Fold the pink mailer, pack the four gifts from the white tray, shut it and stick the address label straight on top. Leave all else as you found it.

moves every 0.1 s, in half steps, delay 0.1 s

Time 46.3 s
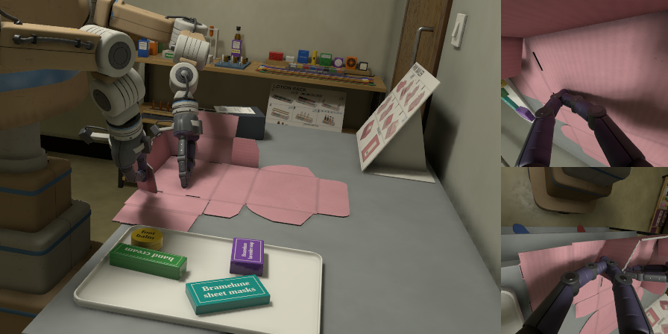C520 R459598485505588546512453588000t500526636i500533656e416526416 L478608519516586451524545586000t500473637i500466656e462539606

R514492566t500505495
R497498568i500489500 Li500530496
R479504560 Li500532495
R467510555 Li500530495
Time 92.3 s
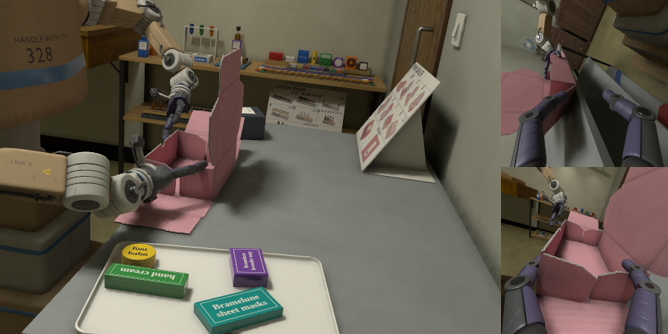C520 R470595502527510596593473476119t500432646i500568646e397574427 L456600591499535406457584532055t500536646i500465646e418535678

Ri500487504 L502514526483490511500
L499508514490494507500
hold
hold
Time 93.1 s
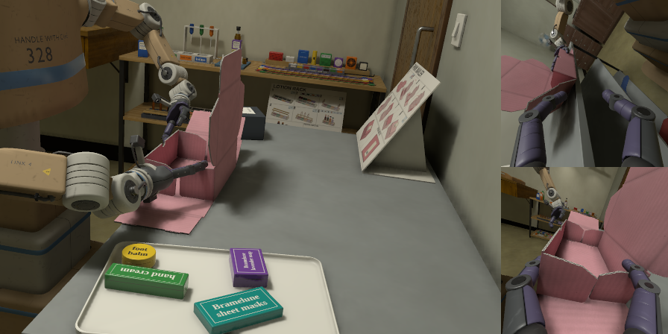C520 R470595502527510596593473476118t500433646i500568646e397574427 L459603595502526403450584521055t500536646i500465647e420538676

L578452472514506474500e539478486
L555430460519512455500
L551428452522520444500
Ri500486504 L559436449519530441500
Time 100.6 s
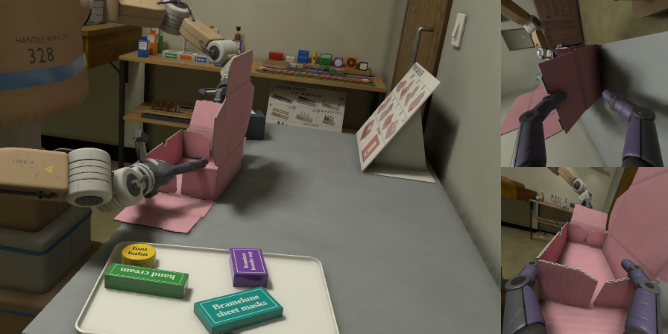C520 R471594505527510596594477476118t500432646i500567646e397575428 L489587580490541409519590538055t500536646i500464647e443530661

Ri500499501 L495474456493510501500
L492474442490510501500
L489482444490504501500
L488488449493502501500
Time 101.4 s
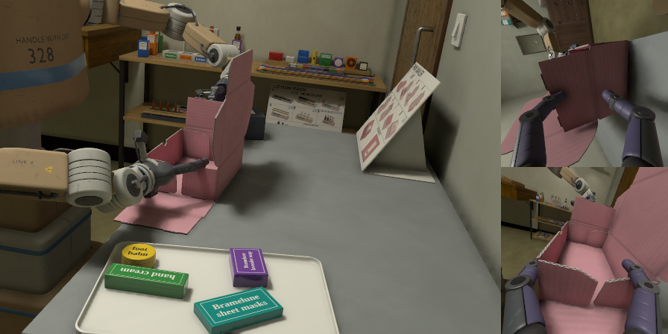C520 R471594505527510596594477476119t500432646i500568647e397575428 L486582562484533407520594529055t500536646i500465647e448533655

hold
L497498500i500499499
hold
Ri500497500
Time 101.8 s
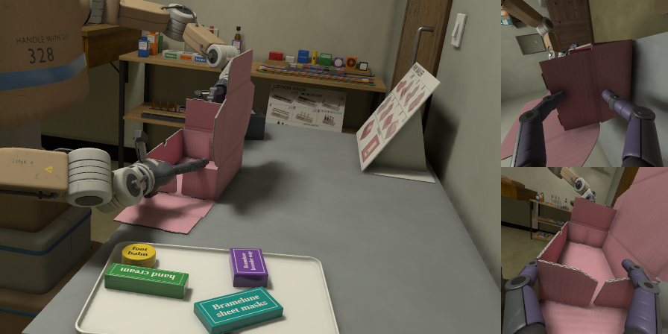C520 R471594505527510596594477476119t500432646i500568647e397575428 L486582561484533407520594529054t500536646i500465646e448534655

hold
Ri500497500 L496498493503500497500i500499501
Ri500497501 L494500484509498498500
L492504477519496496500i500499501
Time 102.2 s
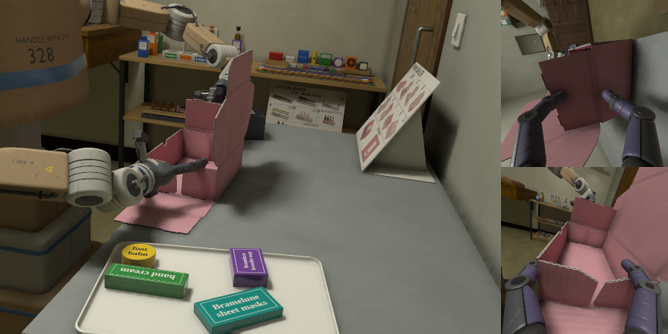C520 R471594505527511596594477476117t500432646i500566646e397575428 L486582560485535408520593532055t500536646i500465646e448533655

Ri500498501 L492506477527496494500
L494506479536496491500
L495510480541494492500e524450470
L495516483546494490500e526446460
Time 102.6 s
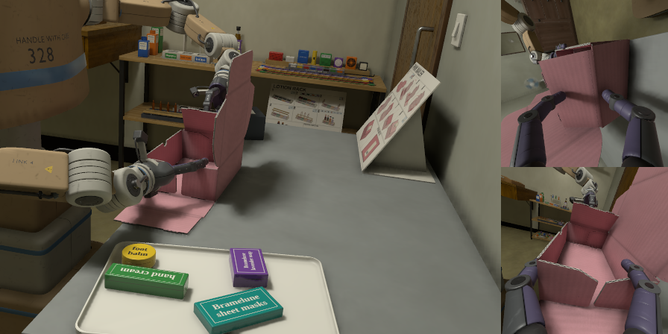C520 R471594505527510596594477476118t500433646i500567646e397575428 L485585556490556418523582553057t500536646i500462647e451525651

L494522484547494489500e527448450
L494522484550494489500i500503500
Ri500498501 L494518484554492488500i500504500
L496516484559492487500i500505500
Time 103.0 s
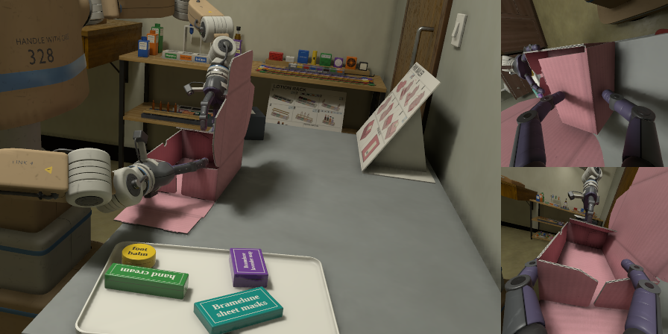C520 R471594505527510596594477476118t500433646i500567646e397576428 L484590553498581442525557578058t500536646i500462647e457514639

L496514484559492487500
L498510486547494489500i500504500
L498504491524496494500
L497500500
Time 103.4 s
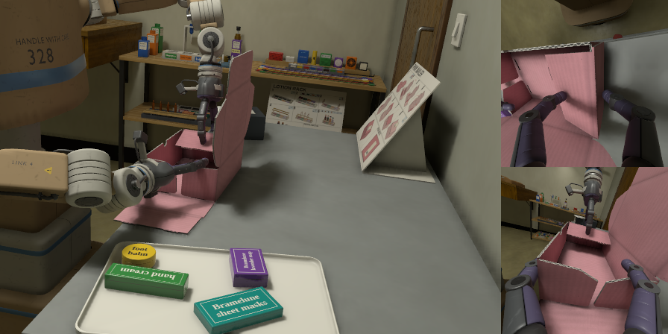C520 R471594504527510596594477476118t500433646i500567647e397576428 L484593551507595469525529592054t500536646i500465647e461506621

hold
hold
hold
L499502499511498498500t500496500
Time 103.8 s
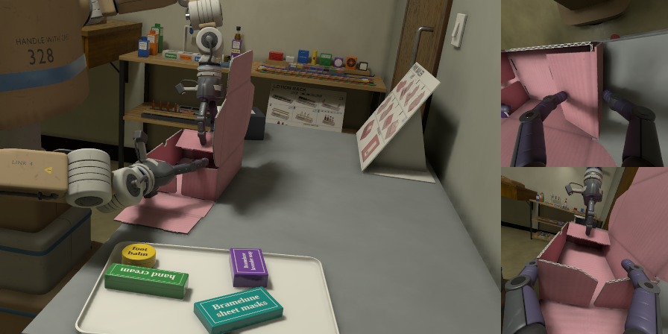C520 R471594504527510596594477476118t500433646i500567647e397576428 L484593551507595469525529593054t500536646i500466647e461506621

L499506499523498495500t500495500i500501500
L499510499527496494500t500495500i500500499
L499514501524496494500t500495500i500499500
L500516503520496495500t500499500i500502500
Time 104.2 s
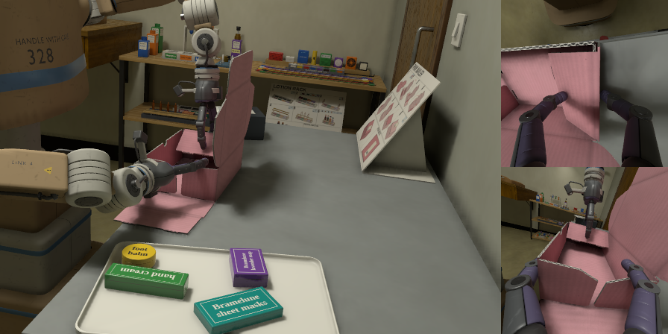C520 R471594504527510596594477476118t500433646i500567647e397576428 L485595551511598484523513596049t500531646i500465646e461504610

L500516506517498495500t500495499i500510499
L500518506513498496500e499502463
L500522508509500498500
L501522510506500500500t500496499i500509499
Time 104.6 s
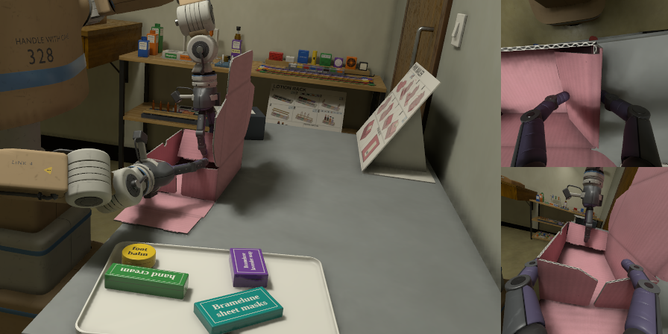C520 R471594504527510596594477476118t500433646i500567647e397575428 L485599552513599493522504597039t500527645i500471645e461504603

L500524511504500499500t500496499
L500520508t500496500i500506500
L498516504t500496500i500505500
L498508504t500496500i500505500
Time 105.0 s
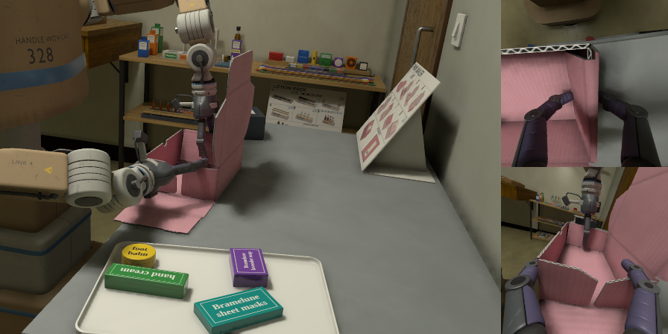C520 R471594504527510596594477476118t500433646i500567647e397575428 L485603554513599495522502597029t500522645i500477645e461507602

Lt500495499i500507499
Lt500495499i500508498
R499496501500500500500 Lt500494499i500510498
R497496503 L501498501499500501500t500494498i500512497
R496494504 L504500502496498501500t500493498i500513497
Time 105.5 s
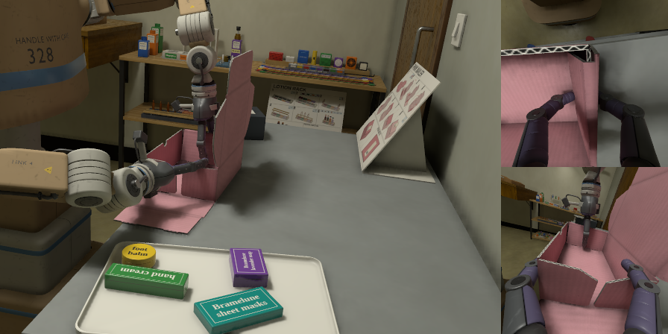C520 R471594504527510596594477476118t500433646i500567647e397575428 L485604554513599495522502597024t500519645i500479645e461507602

L504500502493498501500t500491497i500514496
L501498504493500501500t500490497i500515495
Rt500499500 L500496506493502501500t500489497i500516495
L500494506493502501500t500489496i500518494
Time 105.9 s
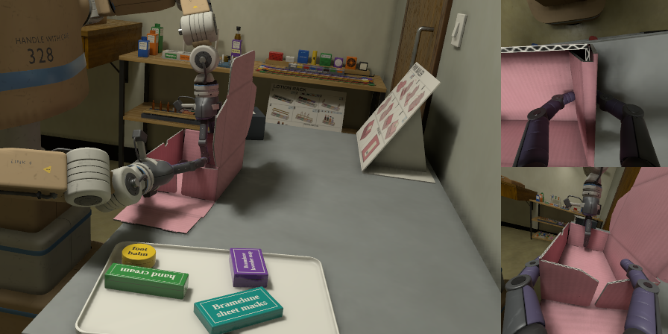C520 R470594505527510596594477476116t500433646i500566647e397575428 L486604554512599491522506597022t500518645i500479646e462508606

Ri500500499 L500494506t500488496i500520493
L498494504500500500500t500487495i500522492
R497498503i500501500 L497496503503498500500t500486495i500523491
Lt500485494i500524490
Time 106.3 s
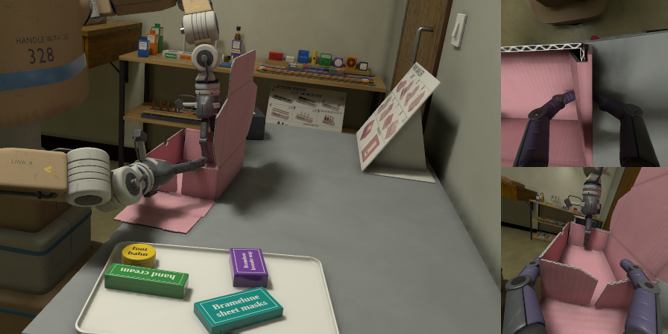C520 R470594505527510596594477476117t500432646i500566647e397575428 L486603555512599490522507597021t500518645i500480646e462508607

Ri500501500 Lt500484494i500525490
Lt500483493i500525489
Lt500482492i500525488
L499496501t500481492i500526488
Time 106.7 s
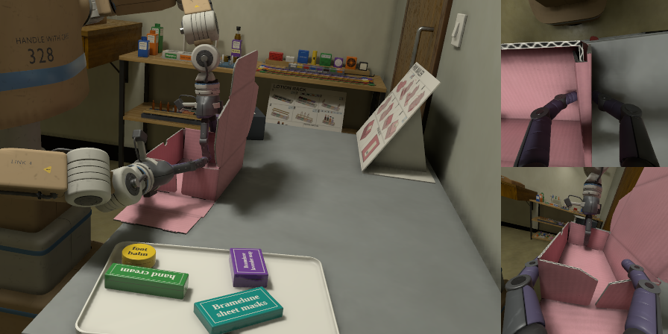C520 R470594505527510596594477476119t500432646i500568646e397575428 L486603555512599490522507597014t500515644i500485645e462508607

Rt500501500
R498496504 L498496504t500482492i500525488
Ri500499501 Lt500482492i500523488
Lt500483492
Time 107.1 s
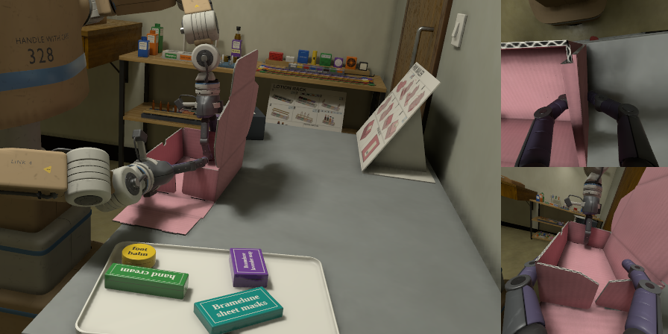C520 R470593505527510596594477476119t500432646i500568646e397576428 L486603555512599490522507597003t500510643i500490644e462508607

R498498504i500498501 L497496503t500489496i500516493
Lt500491497i500515494
Lt500491496
Lt500489495i500516492
R496490501i500497501
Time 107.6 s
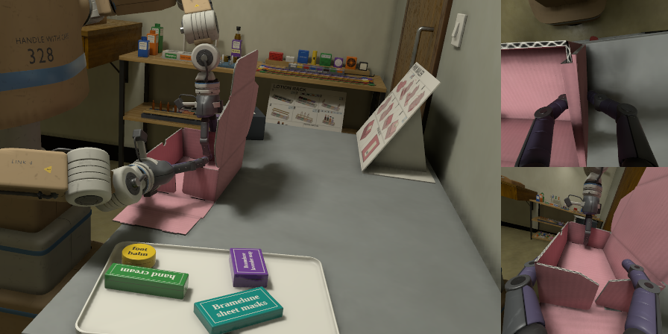C520 R470594505527510596594477476119t500432646i500568647e397576428 L486603555512599490522507597004t500510644i500489645e462508607

R493480501 L498500504
R492464500
R493450501i500500499
R495440510i500501499
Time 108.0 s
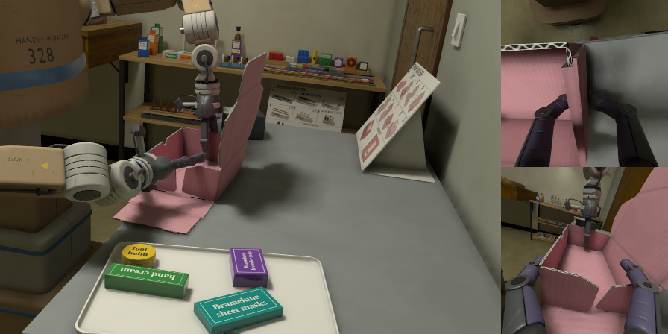C520 R469589505527510596594477476116t500433646i500566647e395575426 L486603555512599490522507597004t500510644i500489645e462508607

R499434523
R501448521 L498498504
R500474511i500501500
hold
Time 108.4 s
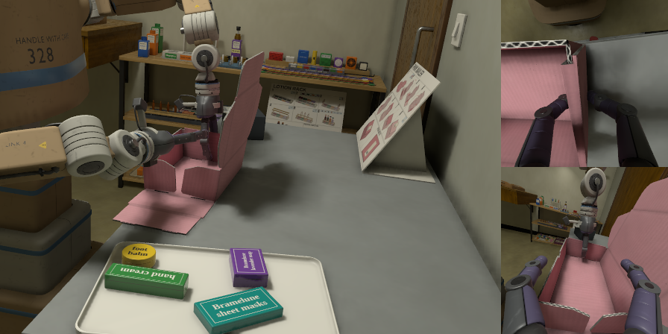C520 R470578508527511596594477476117t500433646i500566646e397574426 L486603556512599490522507597004t500510644i500489645e462508608

hold
R505496514498500504500t500502500i500497500 L499496501
R513494526497500508500t500512500i500488500
R517494533497500511500i500488500
